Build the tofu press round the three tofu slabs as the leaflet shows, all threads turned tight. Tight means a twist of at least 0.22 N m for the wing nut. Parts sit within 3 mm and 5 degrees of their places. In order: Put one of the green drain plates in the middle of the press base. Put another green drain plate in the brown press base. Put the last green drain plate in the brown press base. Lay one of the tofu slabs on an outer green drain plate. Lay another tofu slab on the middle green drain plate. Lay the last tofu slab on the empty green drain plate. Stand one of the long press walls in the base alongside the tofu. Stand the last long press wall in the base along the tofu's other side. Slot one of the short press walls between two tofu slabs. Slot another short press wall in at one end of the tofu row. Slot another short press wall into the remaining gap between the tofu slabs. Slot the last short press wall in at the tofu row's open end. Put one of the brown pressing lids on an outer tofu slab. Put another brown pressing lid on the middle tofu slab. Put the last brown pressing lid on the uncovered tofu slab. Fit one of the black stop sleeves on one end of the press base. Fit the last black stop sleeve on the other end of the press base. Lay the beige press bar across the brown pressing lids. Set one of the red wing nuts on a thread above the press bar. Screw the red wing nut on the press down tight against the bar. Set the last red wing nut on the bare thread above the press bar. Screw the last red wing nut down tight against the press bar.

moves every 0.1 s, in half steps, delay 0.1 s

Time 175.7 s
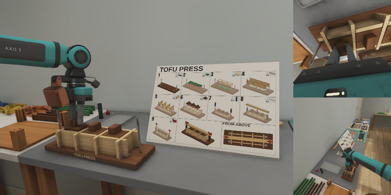C512 R434557435492598484589500454025

hold
R497496499
hold
hold
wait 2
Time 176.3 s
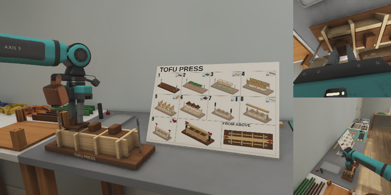C512 R433556435492598484589500454025

R497500499
R497506499501502502500
R497510499502500504500
R497512499505500504500
R497508499
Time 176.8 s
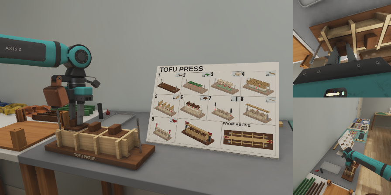C512 R433558435491598485589501454025

R497506499
R497506499
R497508499
R497510499
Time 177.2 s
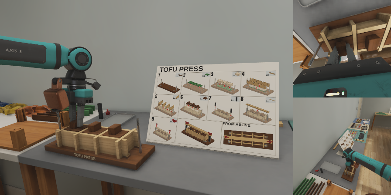C512 R433559435490598486589503454025

R497510499
R499498498
R499494498
hold
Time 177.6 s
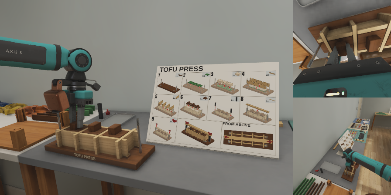C512 R433560435490598486589502454025

hold
hold
hold
R497498499500500500515
hold
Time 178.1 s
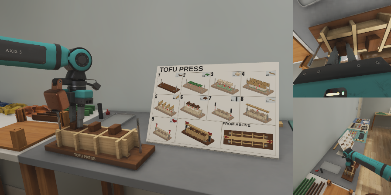C512 R433560435490598486589503454027

hold
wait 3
R498474501
R498450505500496500500
R499428530502482499500
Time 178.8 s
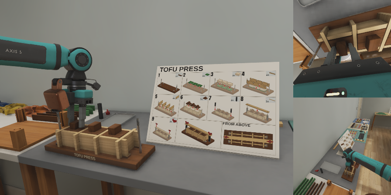C512 R433559435490598486589503454040

R501426555504464498500
R504440587504444498500
R503460604506432498500
R504480616506426498500
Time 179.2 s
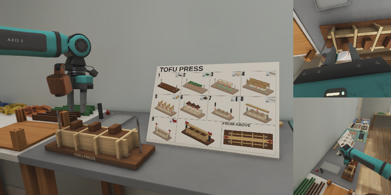C512 R433547443493599486596503471040

R504492619508424499500
R502500620508424499500
R502506620510424501500
R502508620510424502500
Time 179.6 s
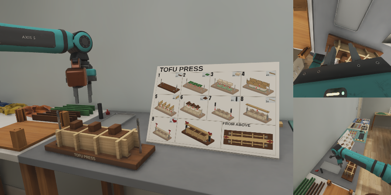C512 R434545467500599488597502523040

R502510620508424502500
R503510619508424501500
R503510619508424502500
R500510620509424504500
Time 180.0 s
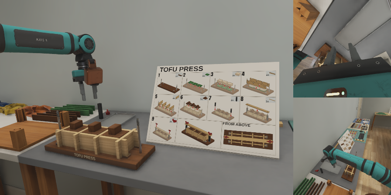C512 R435547488503600493577502564040

R500512619506424505500
R500516615505428506500
R501518607506432506500
R499522588504444504500
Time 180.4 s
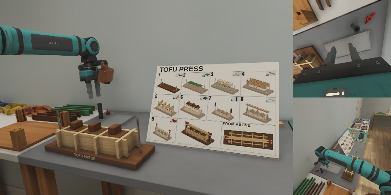C512 R435549507502600497545502589040

R499522566503456503500
R501522539502474501500
R500518518502486502500
R499512504
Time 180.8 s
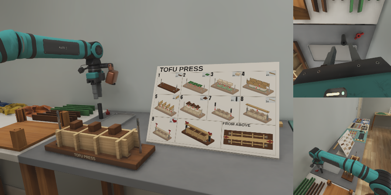C512 R435553521501600499517501599040

hold
R500500498
hold
hold
hold
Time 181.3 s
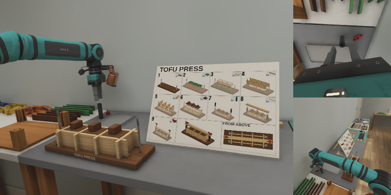C512 R435555521500600499515500599040

hold
R500518498
R500536498
R500548498
R500544498
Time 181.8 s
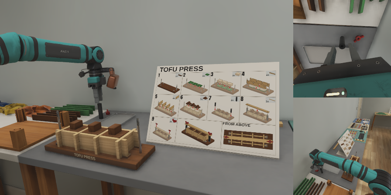C512 R435559521500600500515500599040

R500534498502500500500
R500522498
hold
R500502498
